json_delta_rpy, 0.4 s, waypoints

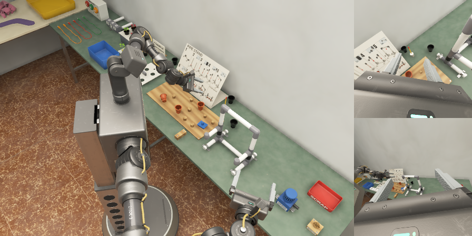R 478 -428 1412, 51 85 -11, 85 -52 -7, 110. L 487 400 1069, 83 5 -56, -21 -89 -40, 59. Base. Camera 149 -856 2294, 10 64 -76, 99 -15 0

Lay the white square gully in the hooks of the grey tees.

{"right": {"position": {"x": 0.7, "y": -1.0, "z": -0.7}, "rotation": {"roll": 0.1, "pitch": 0.0, "yaw": 0.0}}, "left": {"position": {"x": -42.3, "y": 83.5, "z": -28.8}, "rotation": {"roll": -12.1, "pitch": 0.9, "yaw": 21.8}, "grip": 0.67}}
